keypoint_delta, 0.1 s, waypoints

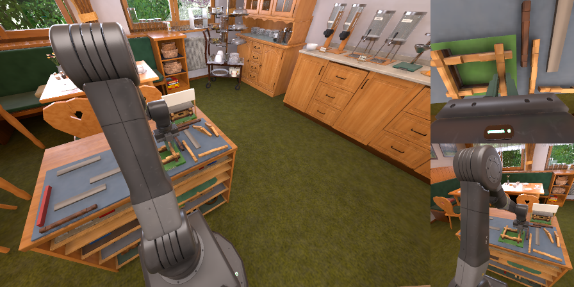R -233 562 551, 0 100 0, 86 0 52, 15. Base. Camera 1402, 0 70 72, 100 0 0

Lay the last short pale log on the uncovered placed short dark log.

R499502500507500503497500497 B500500500
